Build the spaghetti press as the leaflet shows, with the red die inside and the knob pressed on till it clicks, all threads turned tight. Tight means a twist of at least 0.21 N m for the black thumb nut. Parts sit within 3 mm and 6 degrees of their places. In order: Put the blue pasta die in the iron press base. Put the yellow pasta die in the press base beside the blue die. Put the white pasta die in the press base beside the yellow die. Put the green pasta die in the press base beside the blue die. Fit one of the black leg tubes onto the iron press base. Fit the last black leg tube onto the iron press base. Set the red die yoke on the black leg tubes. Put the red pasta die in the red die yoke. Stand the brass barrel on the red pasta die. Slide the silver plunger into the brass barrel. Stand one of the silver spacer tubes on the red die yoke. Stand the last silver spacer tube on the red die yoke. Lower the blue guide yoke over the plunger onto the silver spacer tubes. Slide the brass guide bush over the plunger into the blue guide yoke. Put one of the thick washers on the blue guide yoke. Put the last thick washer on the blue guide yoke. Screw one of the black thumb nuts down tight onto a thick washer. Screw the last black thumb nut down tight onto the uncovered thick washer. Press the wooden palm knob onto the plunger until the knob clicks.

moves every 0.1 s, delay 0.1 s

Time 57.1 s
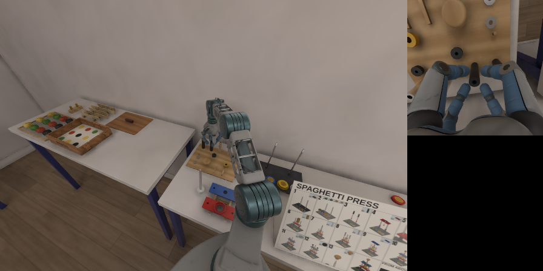C540 R515671435500600500481500598031t500475658i525500657m500525658r475500657e530587367

R499509500t500505500i495500500m500495500r505500500
Rt500505500i495500500m500495500r505500500
Rt500505500i495500500m500495500r505500500
Rt500505500i495500500m500494500r505500500
Rt500502499i497500499m500496499r503500499
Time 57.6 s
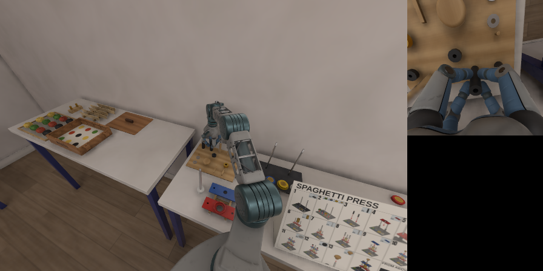C540 R515674435500600500481500598018t500482658i519500658m500519658r481500658e530588368

Rt500506496i490500495m500490494r510500495
Rt500511494i484500491m500483490r516500491
Rt500512494i482500490m500481490r518500490
Rm500482490
R500494500
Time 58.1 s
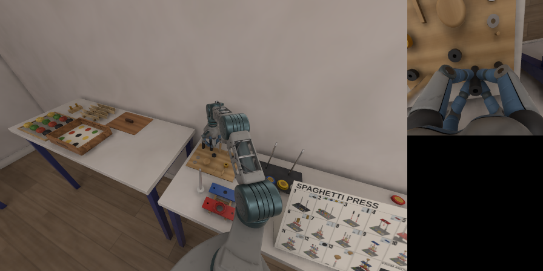C540 R515674435500600500481500598015t500483657i517500657m500517657r483500657e530588368

R500483500
R500471499
R501461499500499500500
R504453498
R507448495499498500500
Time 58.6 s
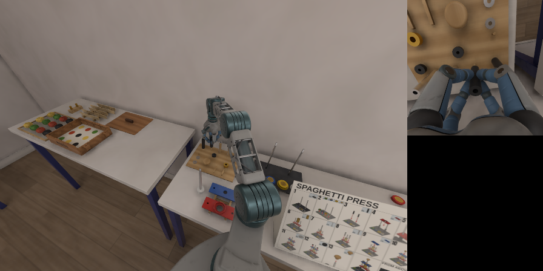C540 R515661435500600501480499598015t500483657i517500657m500517657r483500657e531582365

R510446491499497500500
R514448488
R521452483500498500500e515482484
R528456479500498500500e521482479
R533461475500498500500e526488476
